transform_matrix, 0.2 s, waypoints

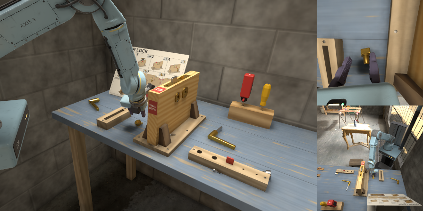R 618 93 61, 32 35 -88, 73 -68 0, 45. Base. Camera 353 -684 486, 36 83 -42, 92 -38 5
matrix: 0.604 0.732 0.315 0.618 0.646 -0.681 0.345 0.093 0.467 -0.005 -0.884 0.061; gripper: 0.045
base: 0.000 0.000 0.000

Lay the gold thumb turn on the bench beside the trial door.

matrix: 0.604 0.732 0.315 0.619 0.646 -0.681 0.344 0.095 0.466 -0.004 -0.885 0.048
